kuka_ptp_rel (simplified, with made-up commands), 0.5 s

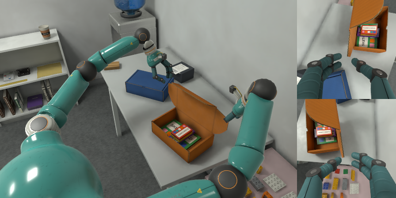R joints 131 62 -68 55 -69 88 -147, 695 -193 226, 23 43 -87, 97 -14 19, 23, tips 0 -21 145, 12 20 146, -12 20 146. L joints 129 61 -64 56 -74 89 -148, 695 188 224, 24 -41 -88, -97 -9 -22, 23, tips 0 21 145, 12 -20 146, -12 -19 146. Torso joints 302. Base. Camera 32 -522 855, 48 62 -62, 77 -64 -4

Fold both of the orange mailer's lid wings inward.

R: PTP_REL {A1 -1.40, A2 0.95, A3 -0.11, A4 3.59, A5 -1.11, A6 -2.02, A7 0.62}
R: GRIP(21.0)
R: SET_thumb({thumb_x 0.0, thumb_y 2.3, thumb_z -0.1})
R: SET_index({index_x 0.0, index_y -2.4, index_z -0.1})
R: SET_middle({middle_x 0.0, middle_y -2.3, middle_z -0.1})
L: PTP_REL {A1 -1.17, A2 -0.98, A3 -0.05, A4 0.23, A5 -0.02, A6 -1.05, A7 0.06}
L: GRIP(20.9)
L: SET_thumb({thumb_x 0.0, thumb_y -1.9, thumb_z -0.2})
L: SET_index({index_x 0.0, index_y 1.5, index_z 0.1})
L: SET_middle({middle_x 0.0, middle_y 2.0, middle_z 0.0})
